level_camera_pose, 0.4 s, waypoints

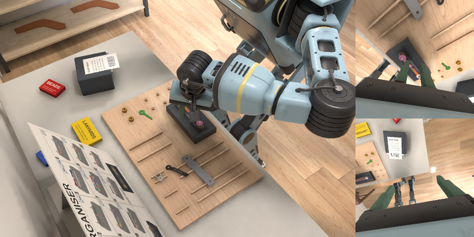R -233 521 1019, 0 100 0, -55 0 84, 110. L 10 772 641, -7 98 16, -97 -11 20, 28. Base. Camera 860, -2 78 63, 100 3 0
R442630505500600500445500584110 L503693410493598516403489520028 B500500500

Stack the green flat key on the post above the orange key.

L485697419496600508446491583028
